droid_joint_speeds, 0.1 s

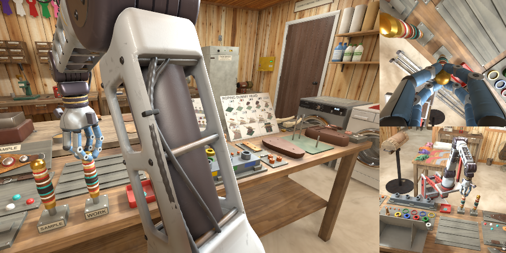R joints 15 16 92 0 73 60, 817 -135 208, 0 0 -100, 25 -97 0, 0, tips 20 -8 146, 18 8 145, -18 8 145, -18 -8 145. Torso joints 313. Base. Camera 291 112 468, 51 -80 -33, -84 -54 0

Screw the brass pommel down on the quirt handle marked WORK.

[0.00, 0.00, 0.00, 0.00, 0.00, -0.11, 1.00, 0.001, -0.050, 0.018, 0.000, 0.053, 0.020, 0.000, 0.057, 0.028, 0.000, -0.054, 0.020, 0.000, 0.000, 0.000, 0.00]
